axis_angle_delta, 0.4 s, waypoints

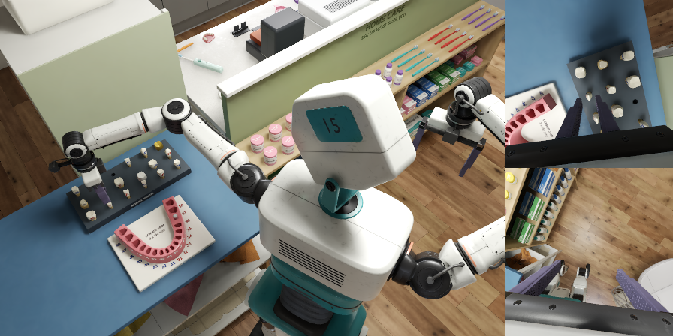R 412 -155 293, 0 0 -100, 0 -100 0, 128. L -109 727 99, 0 -1 -100, 50 87 0, 31. Base. Camera -471 -140 1235, 50 35 -79, 54 -84 -4

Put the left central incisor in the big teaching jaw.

right position: 0.0 0.0 0.0
left position: 0.1 0.0 -4.5; rotation: 0.76 0.37 0.53 0.9
